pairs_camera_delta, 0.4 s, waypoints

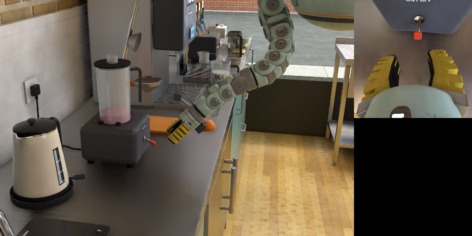R -15 57 1473, -73 65 20, -6 -35 93, 47. Camera 663, 0 -94 -35

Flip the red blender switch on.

position x=-9 y=+16 z=+8 rotation rx=+0.3 ry=+0.0 rz=-0.5 grip=-40
